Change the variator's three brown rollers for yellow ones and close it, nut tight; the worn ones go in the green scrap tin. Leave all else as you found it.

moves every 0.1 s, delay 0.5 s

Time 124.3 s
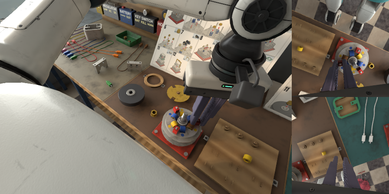C550 R581569261500600500535500406016e616506195 L535581296500600500401500514013e472513336

L480498546500494500500e463507510
L475506559500492500500e456514511
L473513563500491501500e457515508
L473517563501491501500
L474521561501492500500
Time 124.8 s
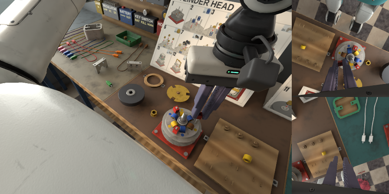C550 R581570261500600500535500406016e616506195 L534574298500600500401500513013e469510336

L475525560501491500500
L477529554501491500500
L481531546501492500500e484513500
L486528533501493500500
L492523520501495500500
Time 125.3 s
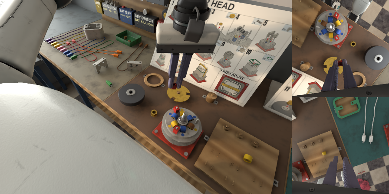C550 R581569261500600500535500406016e616505195 L519579331500600499400500497013e443519341

L497518509
L499513503
L500509500
L501505499
L501502499
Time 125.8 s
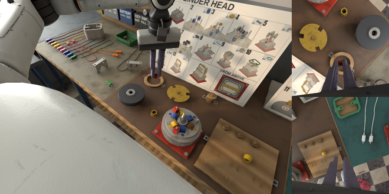C550 R581569261500600500535500406016e616506195 L509594356500600499402500482013e435527341

hold
L500500500
hold
L500500500500500500510
L500500500500500500508
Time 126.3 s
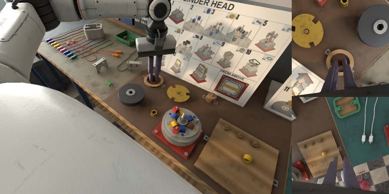C550 R581569261500600500535500406016e616506195 L509600357500600500402500482013e435528341

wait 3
L500499500
L500497500
L500493500
L501490499500499500497
L507487496500498500500
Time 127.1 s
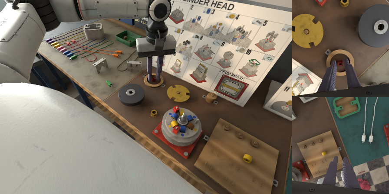C550 R581569261500600500535500406016e616505195 L509600357500600500402500482021e435528341

L515483491500497500500
L523478479500495500500e520486501
L529474466500493500500e525483500
L531473453500493500500e528483499
L530475445500493500500e529484498
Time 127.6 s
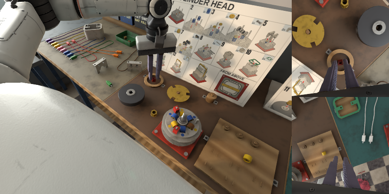C550 R581569261500600500535500406016e616505195 L509597357500600500402500481018e435528341

L527479440500493500500e532483496
L524482437499493500500e532483494
L520485435499493500500e534482491
L516488435499492500500e534483489
L510492439499492500500e530486489
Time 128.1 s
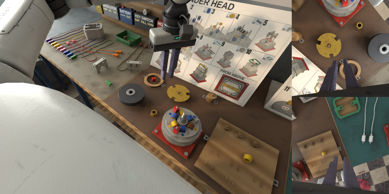C550 R581569261500600500535500406016e616505195 L523583339500600500404500470018e449519341

L504497446499493500500e525487489
L498501460499494500500
L495503475499496500500
L496505489499498499500
L499506497
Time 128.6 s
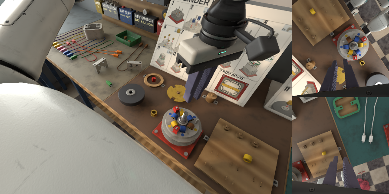C550 R581569261500600500535500406016e616505195 L534575305500600501409500457018e468509336

L500504500
L500502500
hold
hold
L500502500
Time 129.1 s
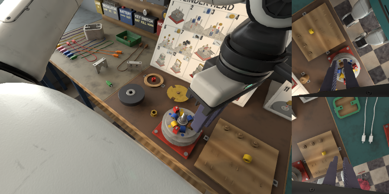C550 R581569261500600500535500406016e616506195 L533576289501600501413501451018e472507334

L500506500
L500510500
L500512500
L500511500
L500508500
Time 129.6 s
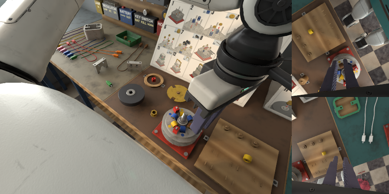C550 R581569261500600500535500406016e616506195 L533577289501600500413500451018e472508334

L500505501
L500503501
L499502502
L499501502500500501500
L499500502
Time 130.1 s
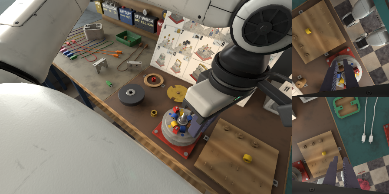C550 R581569261500600500535500406016e616506195 L533583289500600500413500451018e473510335

hold
hold
L500500500500500500493
hold
hold
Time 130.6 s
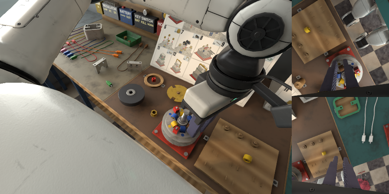C550 R581569261500600500535500406016e616506195 L533584290500600500413500451018e473511335

hold
hold
hold
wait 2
L499499500
hold
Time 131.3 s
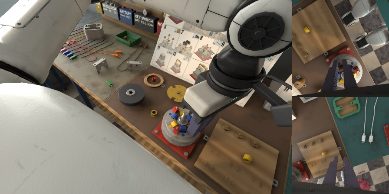C550 R581569261500600500535500406016e616506195 L533584290500600500413500451014e473511335

L499498501
L500496501
L500492500
L500489500
L500486500
R500501501500501500508 L500482500e496489497
R497504504500510500500 L500478500
R493508508500521500500 L499475502
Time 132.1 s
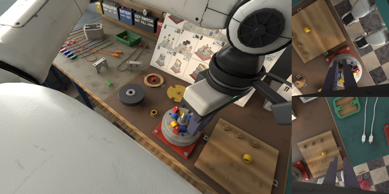C550 R581569261500600500535500406016e616506195 L532582290500600500413500451014e472510335

R486514517500534500500e494491521 L496476513501501500500
R480519525500544500500e490489532 L491478527503501499500
R476525530500548500500e487490538 L485482543505502499500
R476530528501547500500 L481486555506503500500
R484527520501539500500 L480492561506503500500e463506507
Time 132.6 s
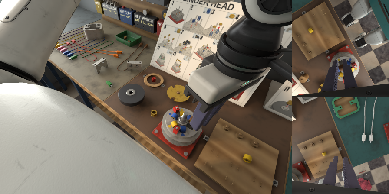C550 R580571263500600500525500403024e616505197 L532572291500600500413500451014e471505333

R492522511501528500500 L480497563507502500500
R497516504501515500500 L479500563508502500500
R498511501 L479503562507503500500
R500505500 L479505562507503500500e470512502
L479507562508503500500e472511500
